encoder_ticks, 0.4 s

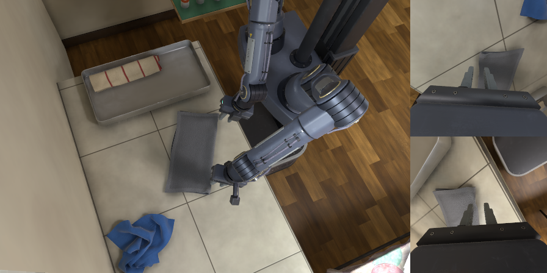R joints -58 57 -4 99 -35 46 23, 351 119 69, 24 -14 -96, -83 49 -28, 24. L joints 22 29 0 105 -11 29 -137, 478 333 69, 24 -15 -96, 82 -49 29, 24. Torso joints 516. Base. Camera 714 575 1230, -21 -33 -92, -92 39 7
1387,2696,2003,3171,1654,2569,2305,24,2299,2383,2051,3239,1928,2376,491,24,516,0,0,2048

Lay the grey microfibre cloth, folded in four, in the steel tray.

1499,2659,2072,3132,1675,2607,2117,46,2167,2373,1968,3212,1882,2468,684,43,516,0,0,2048
